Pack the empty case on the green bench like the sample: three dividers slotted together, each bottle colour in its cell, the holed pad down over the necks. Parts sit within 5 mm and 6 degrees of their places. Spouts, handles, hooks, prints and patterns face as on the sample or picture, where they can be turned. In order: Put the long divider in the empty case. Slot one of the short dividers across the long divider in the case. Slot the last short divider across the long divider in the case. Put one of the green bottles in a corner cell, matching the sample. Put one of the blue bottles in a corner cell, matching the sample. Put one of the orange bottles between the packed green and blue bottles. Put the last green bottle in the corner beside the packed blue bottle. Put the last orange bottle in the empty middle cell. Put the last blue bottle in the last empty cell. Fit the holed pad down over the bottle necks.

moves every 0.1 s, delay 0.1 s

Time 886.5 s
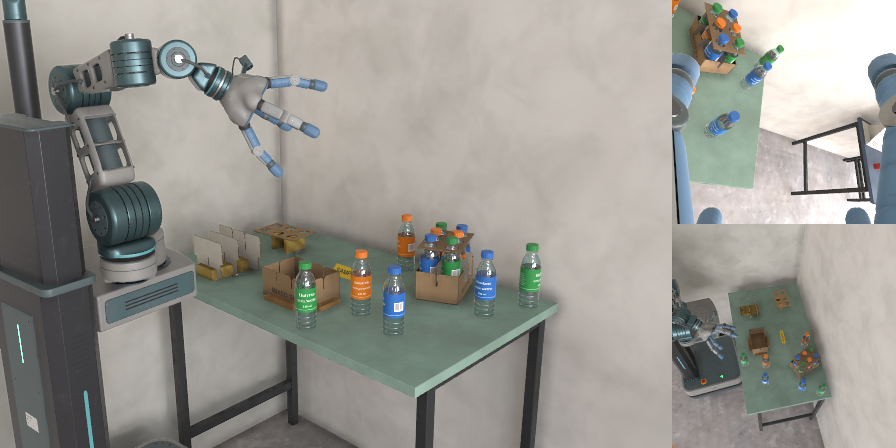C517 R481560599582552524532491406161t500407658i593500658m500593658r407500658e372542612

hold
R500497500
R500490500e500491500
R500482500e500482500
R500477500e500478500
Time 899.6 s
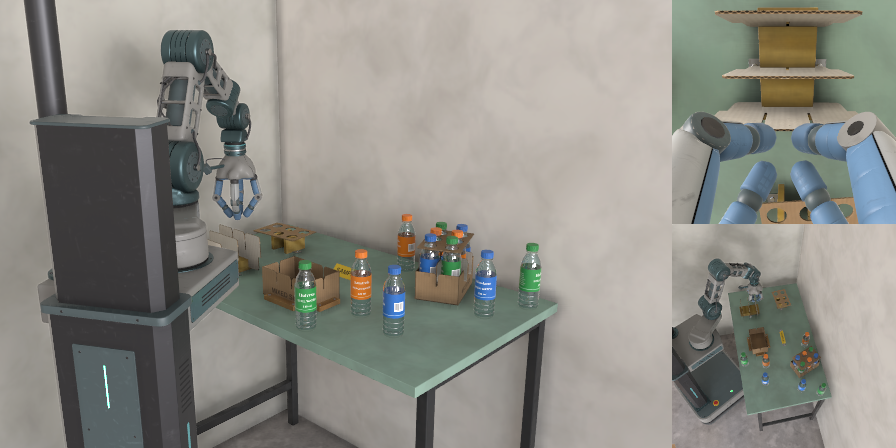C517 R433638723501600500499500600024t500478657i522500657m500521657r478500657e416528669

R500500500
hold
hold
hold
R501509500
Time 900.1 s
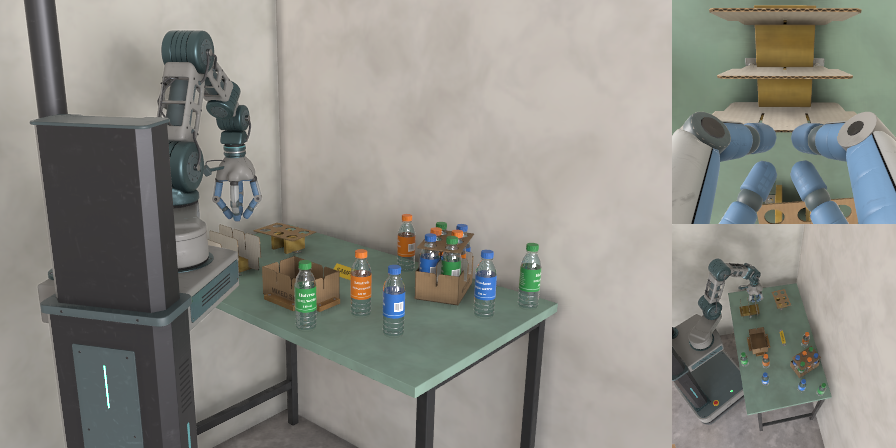C517 R433639723501600500499500600024t500478657i522500657m500521657r478500657e416528669

R500518500
R500525500
R500526500500500501500
R500523500
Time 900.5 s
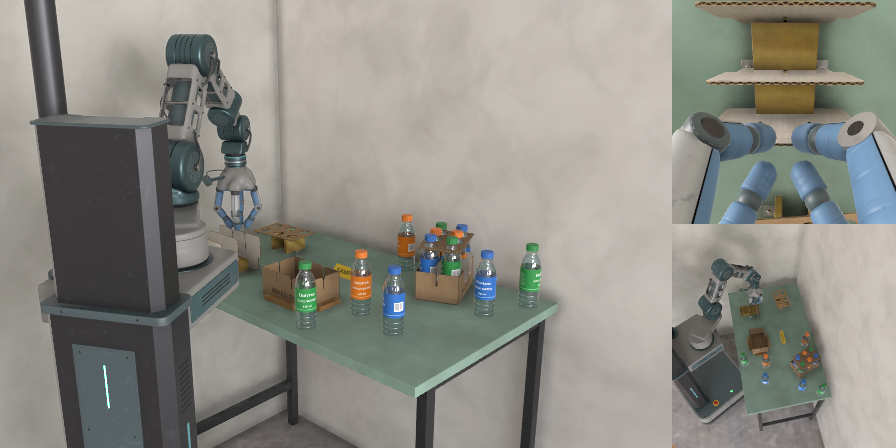C517 R433648723500600500499500600024t500478657i522500657m500521657r478500657e418531675

R500518500
R500510499
R500503500
hold
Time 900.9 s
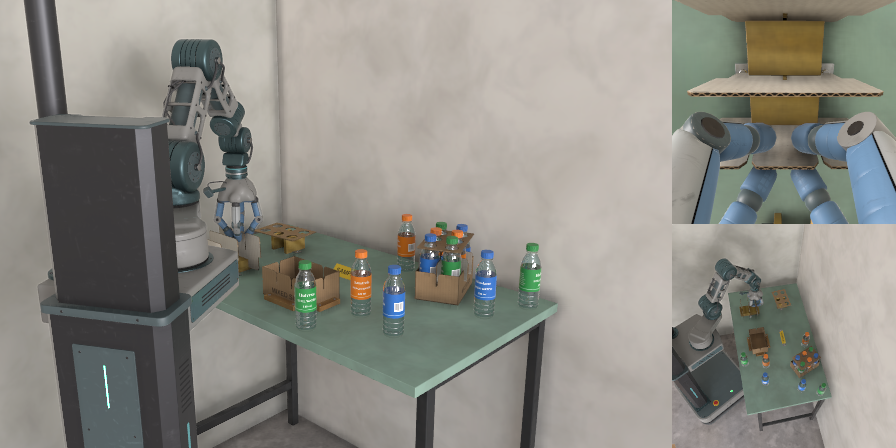C517 R433653723500600500499500600024t500478657i522500657m500521657r478500657e420533678

hold
Rt500505500i496500500m500496500r504500500
hold
Rt500505500i496500500m500496500r504500500
Rt500505500i496500500m500496500r504500500
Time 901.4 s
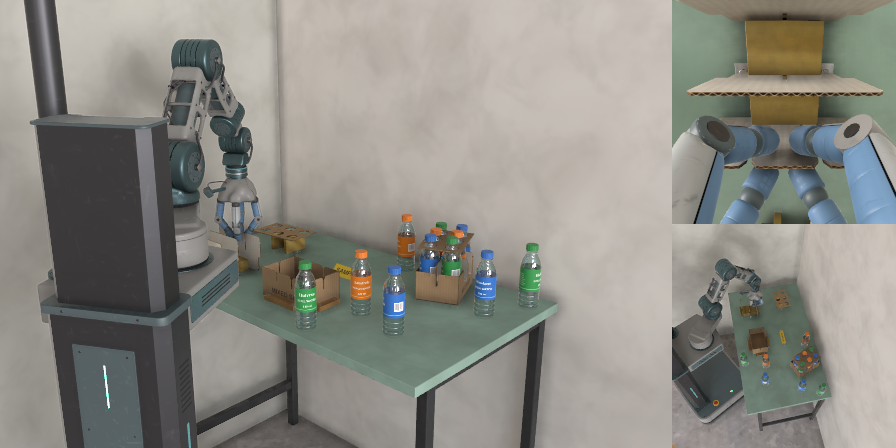C517 R433653723500600500499500600016t500483658i518500657m500518657r481500657e420533678

Rt500505500i496500500m500496500r504500500
Rt500505500i495500500m500496500r504500500
Rt500505500i495500500m500496500r504500500
Rt500501500i495500500m500498500r505500500
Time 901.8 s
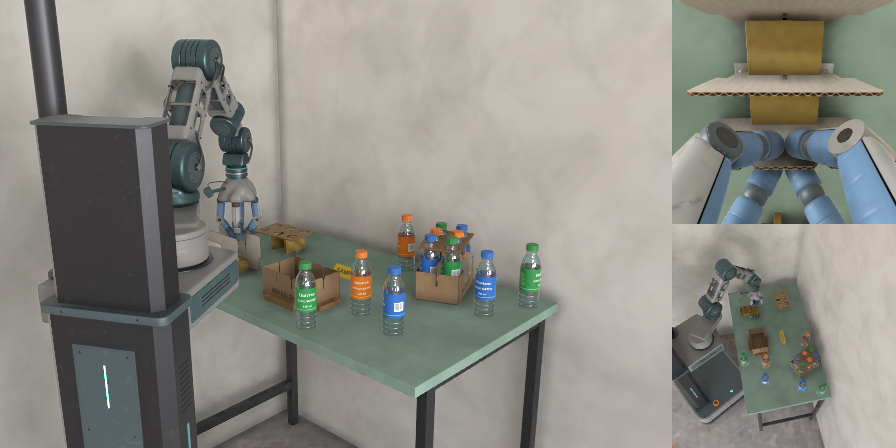C517 R433653723500600500499500600008t500488658i514500658m500515658r485500658e420533678

Rt500500499i497500500m500501500r499500500
Rt500507496i491500495m500490495r509500495
Rt500514493i483500490m500482490r518500490
Rt500518490i477500485m500475485r524500485
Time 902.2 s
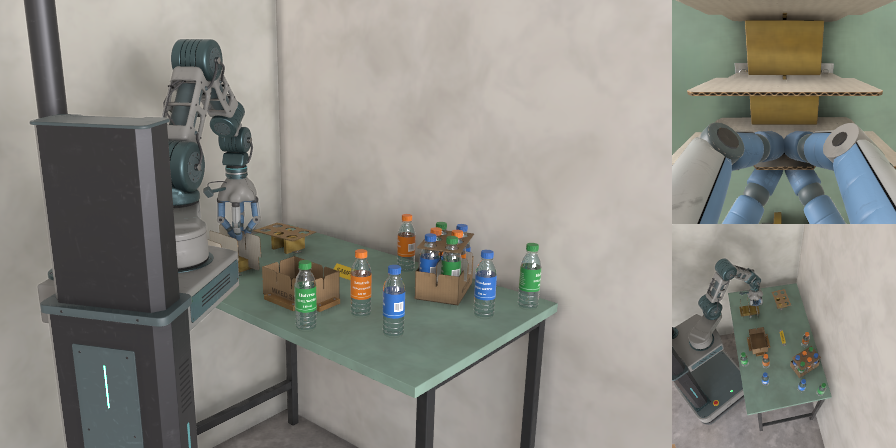C517 R433653723500600500499500600005t500489657i511500657m500513657r487500657e420533678

Rt500516491m500477486
hold
Rr521500487
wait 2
R500488500
R501475498
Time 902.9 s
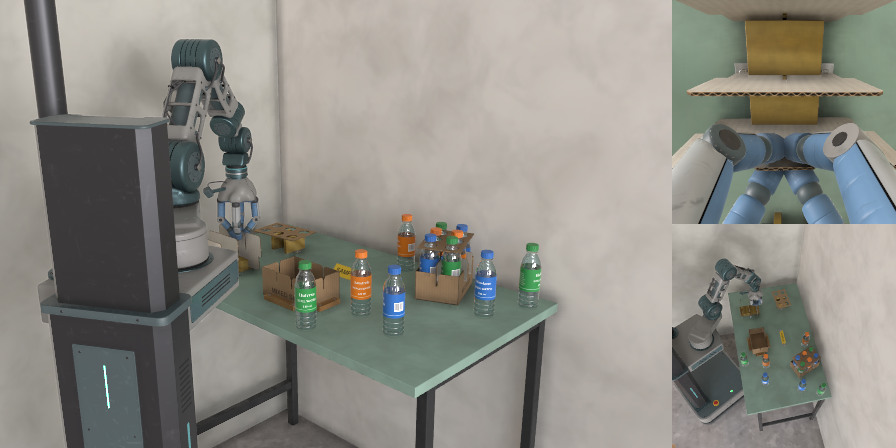C517 R433651723500600500499500600003t500490657i511500657m500512657r488500657e419532677

R506462493
R512456486
R523462473
R532473462
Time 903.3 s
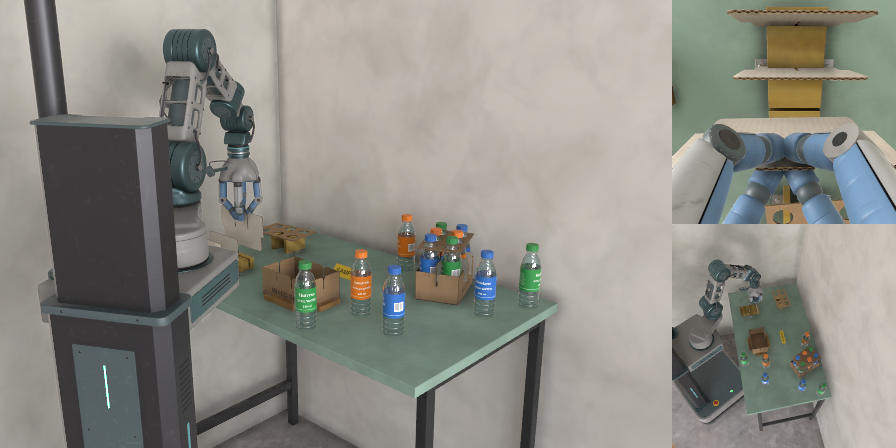C517 R438635717500600501498499600003t500490657i511500657m500512657r488500657e418525663

R538483455
R539490453
R539496452e504496476
R540499453e505498480
